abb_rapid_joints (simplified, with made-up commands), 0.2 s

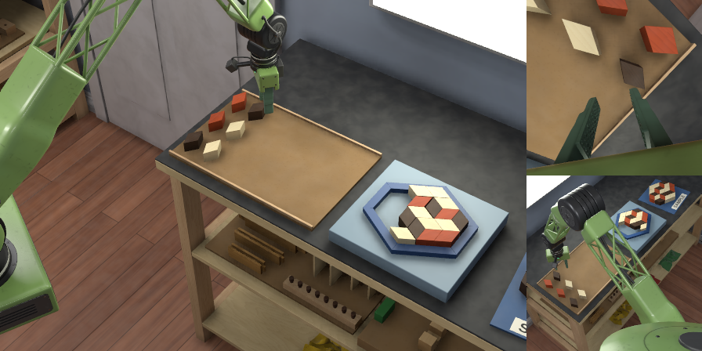R joints -18 49 101 0 30 33, 845 248 71, 0 0 -100, 25 97 0, 45. Torso joints 708. Base. Camera 121 -1264 1485, 30 64 -70, 89 -46 -4
MoveAbsJ [-17.6,49.0,100.7,-0.5,30.3,32.7], v10, fine, tool0;
g_MoveTo 45.2;
Set_torso [708.3];
Set_base [0.0,0.0,0.0];

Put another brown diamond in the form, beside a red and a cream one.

MoveAbsJ [-19.7,50.2,100.3,0.0,29.4,36.8], v200, fine, tool0;
Set_base [-0.1,0.1,0.0];
